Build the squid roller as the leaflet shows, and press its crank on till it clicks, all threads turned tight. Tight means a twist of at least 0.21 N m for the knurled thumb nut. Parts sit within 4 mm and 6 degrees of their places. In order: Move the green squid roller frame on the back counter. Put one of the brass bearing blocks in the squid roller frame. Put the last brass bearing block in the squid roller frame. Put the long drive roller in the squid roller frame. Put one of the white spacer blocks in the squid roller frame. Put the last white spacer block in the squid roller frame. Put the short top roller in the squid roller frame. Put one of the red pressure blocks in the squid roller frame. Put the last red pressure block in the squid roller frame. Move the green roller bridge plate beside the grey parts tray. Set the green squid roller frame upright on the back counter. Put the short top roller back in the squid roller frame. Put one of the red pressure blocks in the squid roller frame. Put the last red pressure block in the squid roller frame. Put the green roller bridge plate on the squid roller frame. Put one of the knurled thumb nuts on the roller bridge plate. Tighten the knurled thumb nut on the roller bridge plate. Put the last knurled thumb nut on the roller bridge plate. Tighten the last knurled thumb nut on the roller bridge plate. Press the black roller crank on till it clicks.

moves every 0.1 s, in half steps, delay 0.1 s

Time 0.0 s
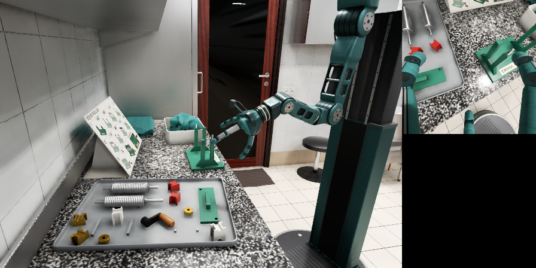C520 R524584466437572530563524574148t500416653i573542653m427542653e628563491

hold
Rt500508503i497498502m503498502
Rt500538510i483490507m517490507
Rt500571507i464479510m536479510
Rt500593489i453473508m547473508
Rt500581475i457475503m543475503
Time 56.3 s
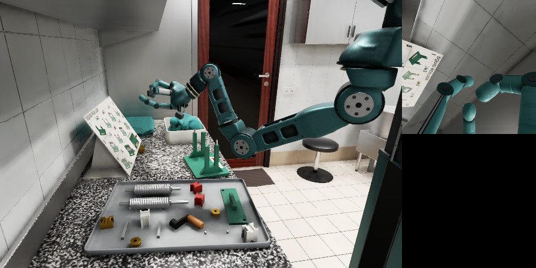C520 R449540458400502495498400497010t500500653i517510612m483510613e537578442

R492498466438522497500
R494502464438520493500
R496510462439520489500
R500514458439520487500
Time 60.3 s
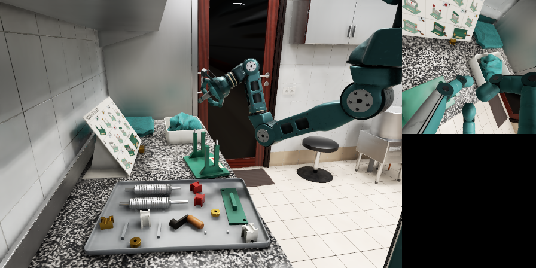C520 R503554514438556555558485580010t500500653i517510612m483510613e568578473

R500500500 B500500418
B500500420
B500500423
B500500426
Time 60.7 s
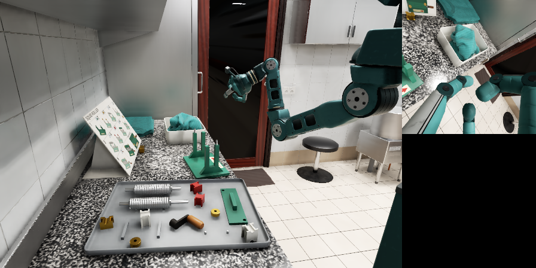C520 R535554541454556569576485563010t500500653i517510612m483510613e587578485

B500500430
B500500435
B500500442
R498500498 B500500448
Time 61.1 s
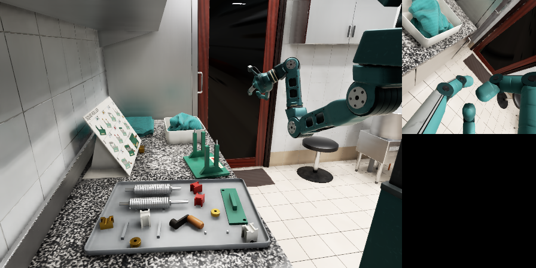C520 R567554558469556577588485546010t500500653i517510612m483510613e606578492

B500500454
B500500461
B500500470
R498500500 B500500478
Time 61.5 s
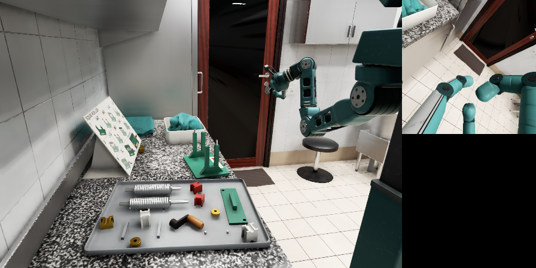C520 R590554564481556581593485533010t500500653i517510612m483510613e619578494

B500500485
R496498498
B504500499
R498500500 B511500500
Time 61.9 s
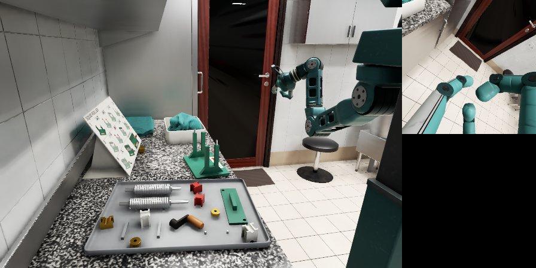C520 R597554566485556581595485528010t500500653i517510612m483510613e623578494

B521500500
B531500500
B540500500
B547500500
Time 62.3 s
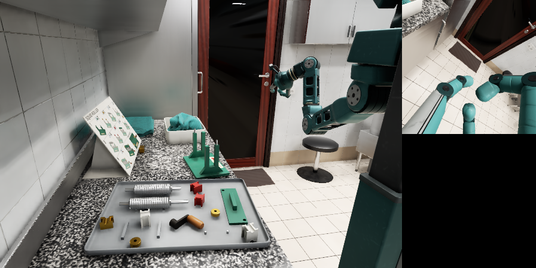C520 R596554573485556582595485528010t500500653i517510612m483510613e622578502

B553500500
B559500499
B563500499
B567500499
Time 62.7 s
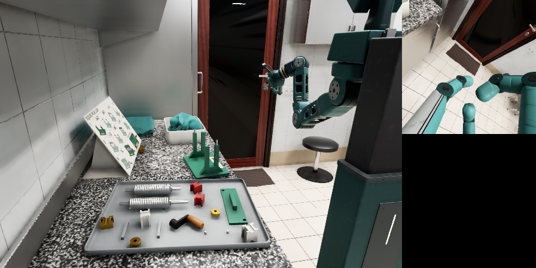C520 R593554596485556582595485528010t500500653i517510612m483510613e619578525

B569500500
B569500499
B569500499
B566500499
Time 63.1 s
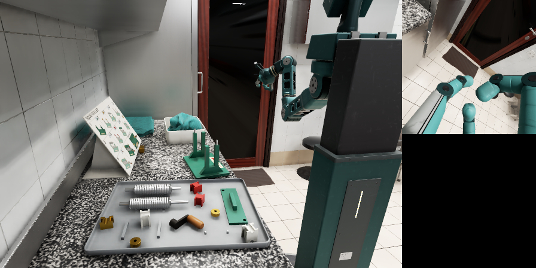C520 R589554626485556581595485528010t500500653i517510612m483510613e615578554

B562500500
B558500500
B552500500
B544500500
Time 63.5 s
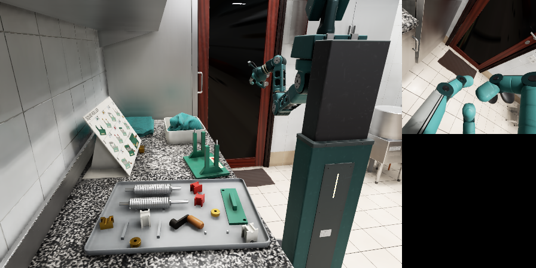C520 R586554654485556581595485528010t500500653i517510612m483510613e612578581

B536500500
B527500499
B518500499
B509500500
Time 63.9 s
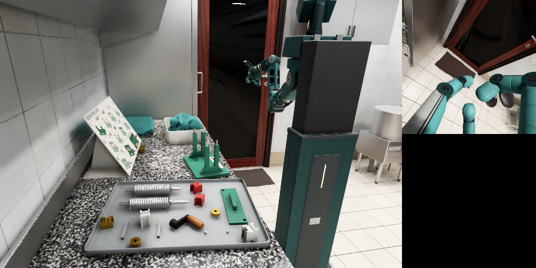C520 R584555670485556581595485528010t500500653i517510612m483510613e609578598

B502500504
B500500513
B500500525
R498500500 B500500537
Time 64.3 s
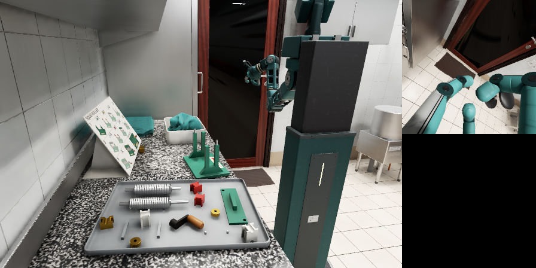C520 R582554671484556581595485529010t500500653i517510612m483510613e608578600

R496502502 B500500548
R496500500 B500500557
B500500564
R498498498 B500500569
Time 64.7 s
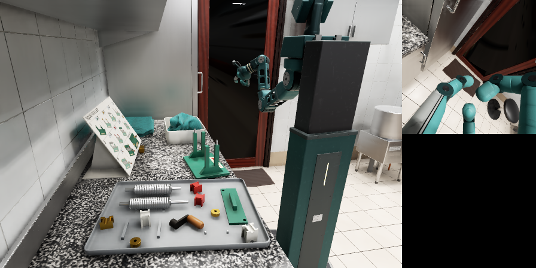C520 R563554667475556579591485539010t500500653i517510612m483510613e595578598

B500500574
R498500500500498500500 B500500578
B500500579
B500500578
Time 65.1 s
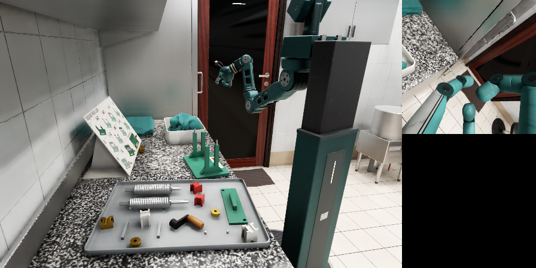C520 R525554650456556570578485560010t500500653i517510612m483510613e576578592

B500500575
B500500571
R502500500 B500500565
B500500557
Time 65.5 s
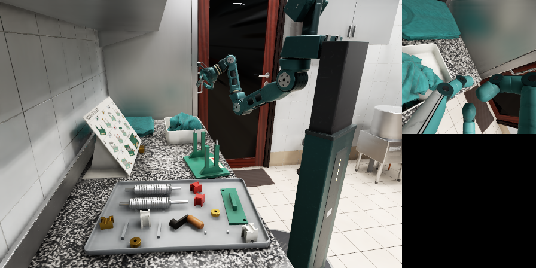C520 R495554626441556558562485577010t500500653i517510612m483510613e557578582

B500500548
R502500502 B500500538
B500500527
R502500502 B500500515
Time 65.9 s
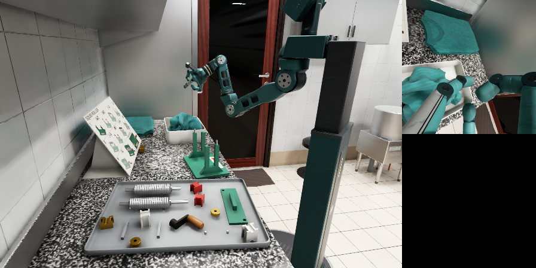C520 R479554607433556549550485585010t500500653i517510612m483510613e547578573

R502500504500502500500
hold
hold
hold
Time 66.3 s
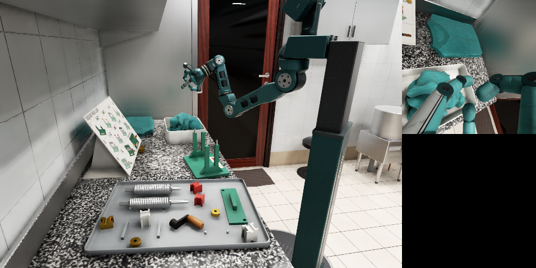C520 R476554604432556548548485586010t500500653i517510612m483510613e545578571

hold
R488504493494500502500
R473510485486502505500
R465516480482502505500
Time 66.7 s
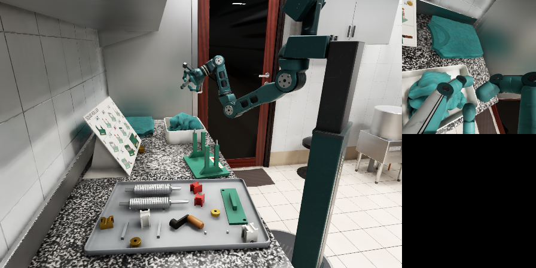C520 R475555603432557546549488586010t500500653i517510612m483510613e545578571

R459518478478502507500
R452520472474502507500
R446524467470504508500
R438530457464506510500
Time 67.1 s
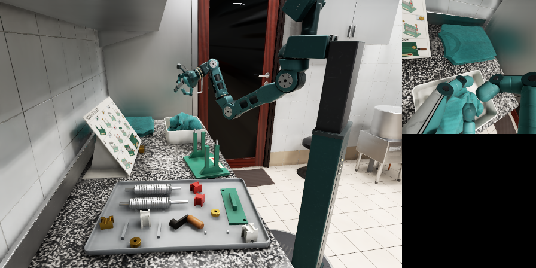C520 R465559598430561537551506586010t500500653i517510612m483510613e543580567

R429538448456508510500
R423544440450508509500
R420550434448508507500
R422554430446510507500
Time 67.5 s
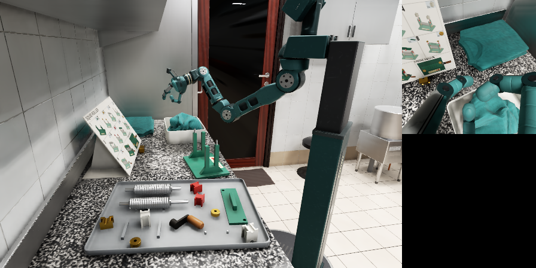C520 R449568586428566520554537575010t500500653i517510612m483510613e540582561

R428556428444512505500
R432560425444514503500
R436564425446516501500
R442568425446516499500
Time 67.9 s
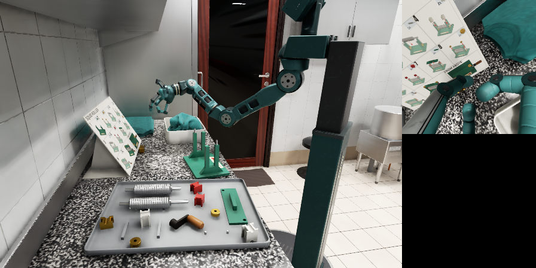C520 R433581569427568499559564548010t500500653i517510612m483510613e537585553

R448570427448516497500
R458570432454516496500
R467568440458516498500
R476566453466514498500
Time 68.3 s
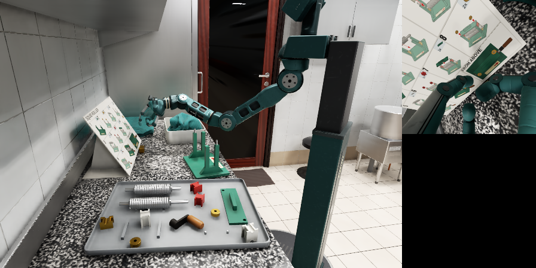C520 R423596553428566482565575514010t500500653i517510612m483510613e535588544

R482562467476510497500
R491554478486508499500
R495544488492506498500
R500526494496502498500
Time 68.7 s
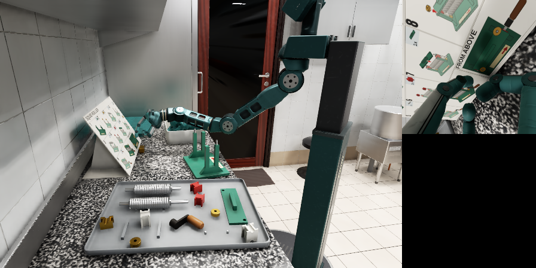C520 R419609547427564476567575497010t500500653i517510612m483510613e536590540

hold
hold
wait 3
R498498500
hold
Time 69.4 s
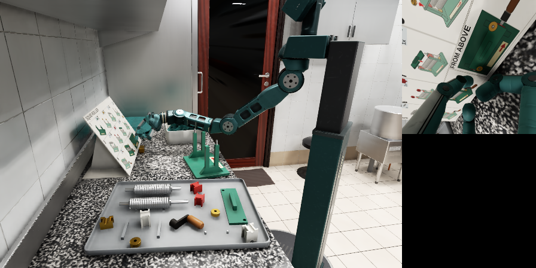C520 R419611546427564476567574496010t500500653i517510612m483510613e536590539

R500498498
hold
hold
R500516500
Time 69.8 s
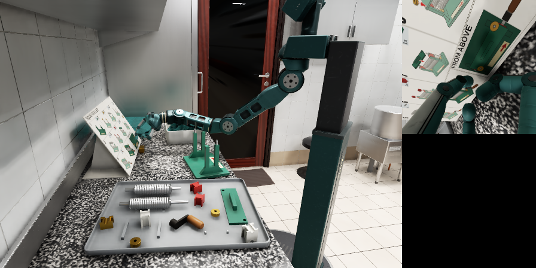C520 R419610546427564476567574496010t500500653i517510612m483510613e536590539

R500530500
R502536500
R502532498
R502528500
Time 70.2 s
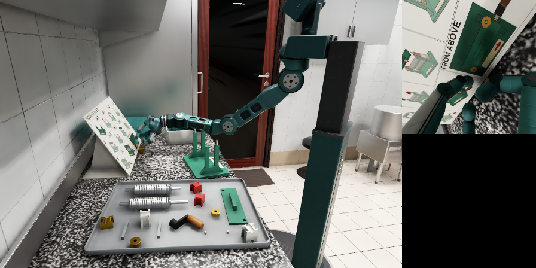C520 R419616546427564476567574496010t500500653i517510612m483510613e536590539

R500520500
R500516502
R500514500
R502512500
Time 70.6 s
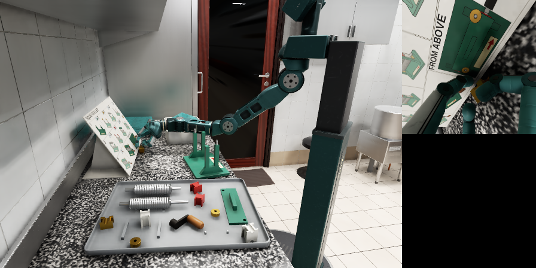C520 R419621546427564476567574496010t500500653i517510612m483510613e536590539

R504508500
R506504500
R508498502
R510494501
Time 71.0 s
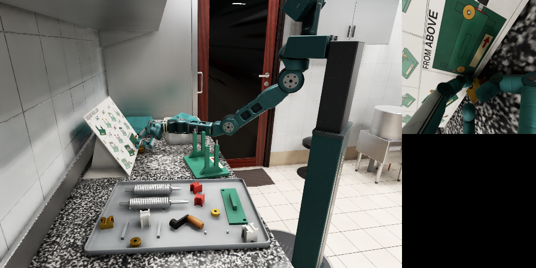C520 R420622546427564476567574496010t500500653i517510612m483510613e536591539

R510492501
R510492499
R510492499
R512494499
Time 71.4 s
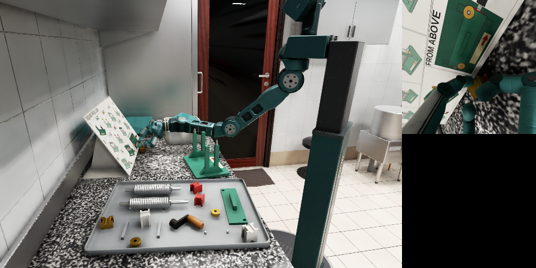C520 R422621546427564476567574496010t500500653i517510612m483510613e539593539

R512494501
R512496501
R514496501
R514498499
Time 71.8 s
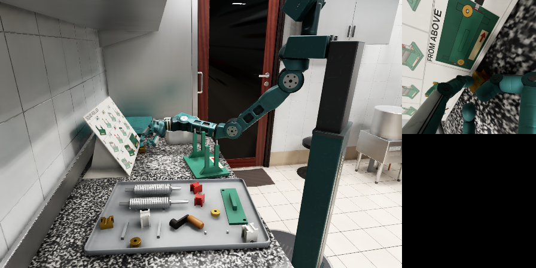C520 R425620546427564476567574496010t500500653i517510612m483510613e541596538

R514498501
R514498501
R512496501
R510484499
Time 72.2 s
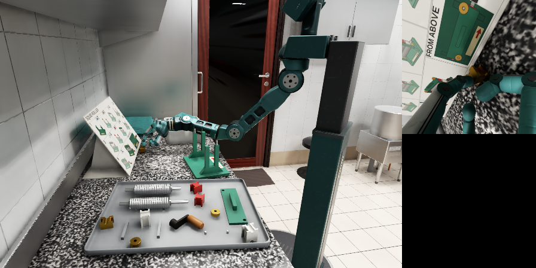C520 R428619546427564476567574496010t500500653i517510612m483510613e544598538

R510472501
R508462502
R508454500
R508448500
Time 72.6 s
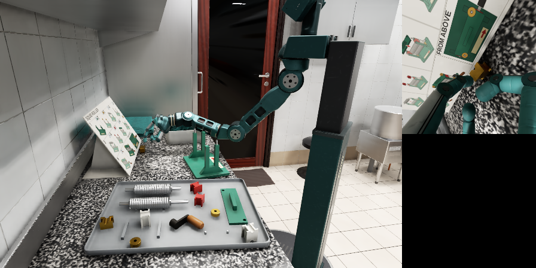C520 R430612546427564476567574496010t500500653i517510612m483510613e545599538

R508450500
R504468502
hold
hold
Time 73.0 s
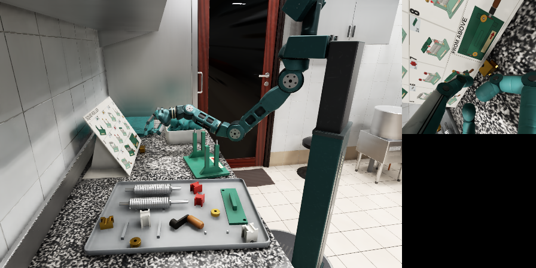C520 R431604547427564476567574496010t500500653i517510612m483510613e545599538

R500500498
hold
R500502498
R492516498500500494500
R486532499499500490500
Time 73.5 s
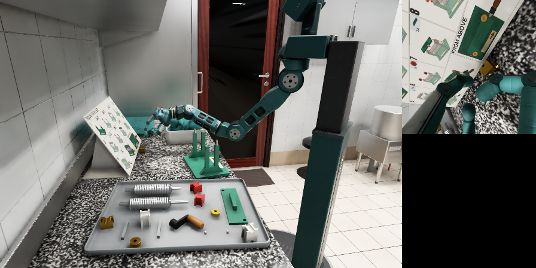C520 R431605546428565476567574496010t500500653i517510612m483510613e545599538

R484540499499498488500
R484540499499498488500
R490534499500500492500
R496528498
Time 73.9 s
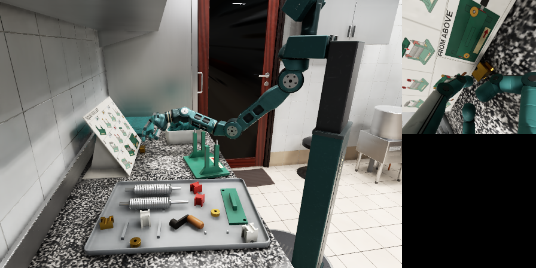C520 R428613546434570474574568496010t500500653i517510612m483510613e541596539

R500524500500500498500
R500520500
R498516500
R500514500
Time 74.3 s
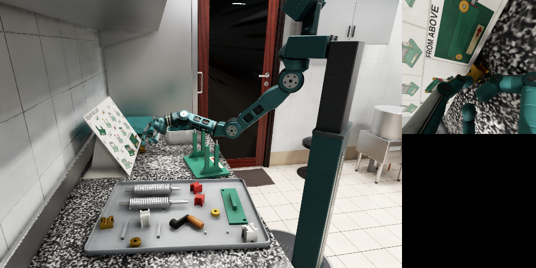C520 R428618546435571475574567496010t500500653i517510612m483510613e541595539

R502508500
R502506500
R504504500
R508502500
